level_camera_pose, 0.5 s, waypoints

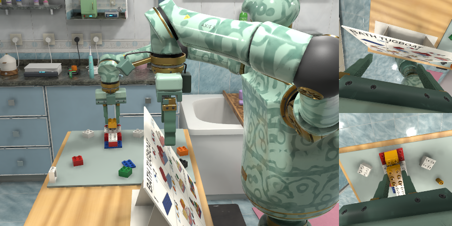R -216 541 1367, 0 100 1, 99 0 15, 31. L -2 305 731, 1 100 0, -7 1 100, 110. Base. Camera 619, 0 35 94, 100 0 0
R446635592500600501599500515031 L499576433501600500493501600110 B500500500

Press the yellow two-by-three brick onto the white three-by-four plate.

R446638592500600501599500515020
